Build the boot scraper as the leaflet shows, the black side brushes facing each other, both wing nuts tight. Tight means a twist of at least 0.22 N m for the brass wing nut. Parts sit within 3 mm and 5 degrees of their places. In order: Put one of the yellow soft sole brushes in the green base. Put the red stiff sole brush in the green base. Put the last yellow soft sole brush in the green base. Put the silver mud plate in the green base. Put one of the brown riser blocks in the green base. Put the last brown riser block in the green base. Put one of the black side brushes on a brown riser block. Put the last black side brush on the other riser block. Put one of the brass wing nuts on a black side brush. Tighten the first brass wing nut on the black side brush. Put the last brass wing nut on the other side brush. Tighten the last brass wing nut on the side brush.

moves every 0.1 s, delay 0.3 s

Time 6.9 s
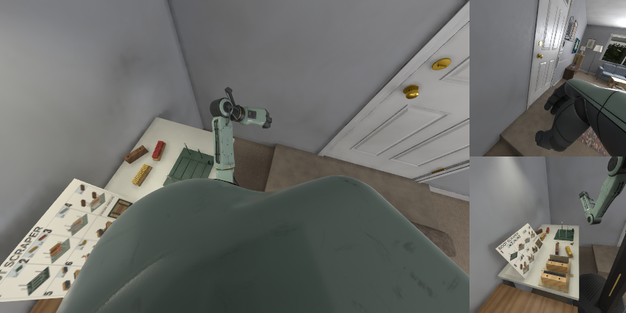C562 R529658386517590541598484494050t520521648i527590650m505590650r484592645e495659287

R466507489496482498500
R465508489497482499500
R465508489497482499500
R465507489497482499500
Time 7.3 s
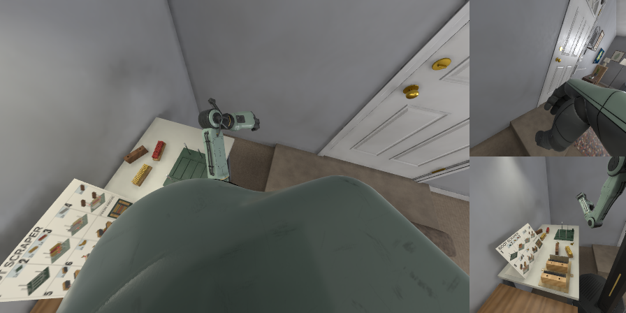C562 R513661380510592537596481522050t520521648i527590650m505590650r484592645e492662277

R465508489498482498500
R465509489498482498500
R465509489498482499500
R465508489499482499500
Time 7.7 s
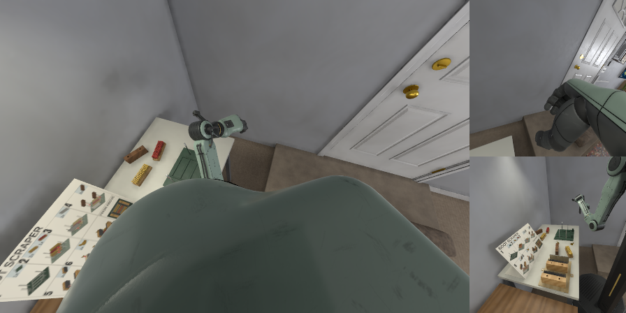C562 R497663375502594534585480548050t520521648i527590650m505590650r484592645e492665268

R465509489500482498500
R465509489500481498500
R465509489500481498500
R465509489500482498500
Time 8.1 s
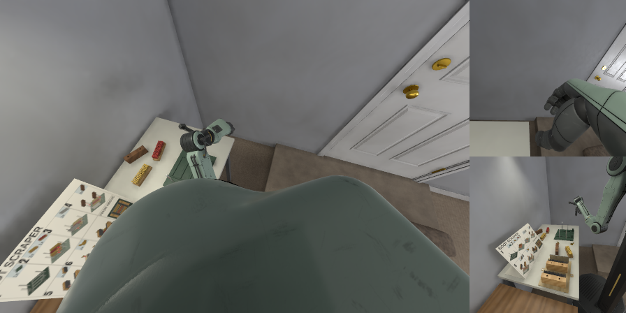C562 R481667370497595532568479570050t520521648i527590650m505590650r484592645e493666259

R464510489500482498500
R464511489501482498500
R465510489501482498500
R465510489501482498500
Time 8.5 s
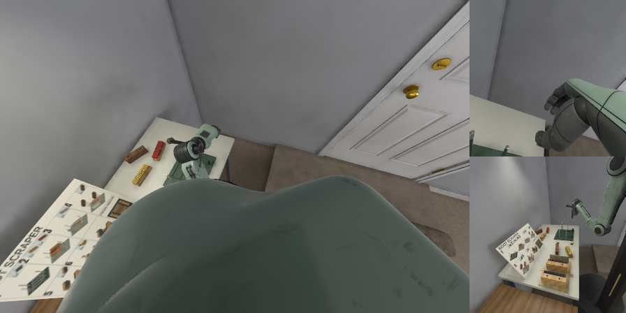C562 R465670364492595530544476586050t520521648i527590650m505590650r484592645e495667252

R465511490501482498500
R464511490501482498500
R464511489501482498500
R464511489501481498500
